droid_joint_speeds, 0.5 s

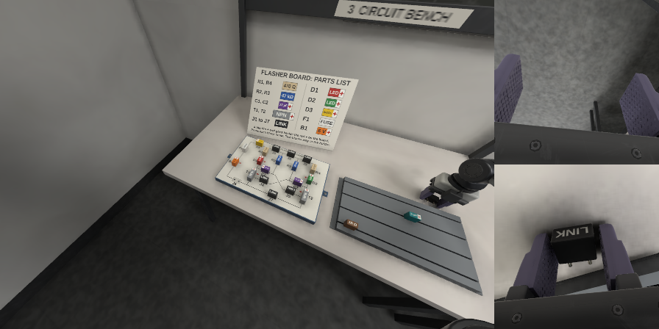R joints 69 110 -96 84 100 -65 -143, 189 -770 -5, 0 0 -100, -92 -40 1, 42. L joints 116 62 -100 85 101 -104 64, 526 452 263, 0 0 -100, 64 -77 0, 94. Torso joints 229. Base. Head -25 52. Camera 228 -32 552, 56 -26 -79, -42 -91 0

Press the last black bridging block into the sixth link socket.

[0.03, 0.08, 0.22, 0.06, -0.05, -0.25, 0.02, 0.55, 0.00, 0.00, 0.00, 0.00, 0.00, 0.00, 0.00, 0.00, -0.001, 0.000, 0.000, 0.000, 0.00, 0.00]
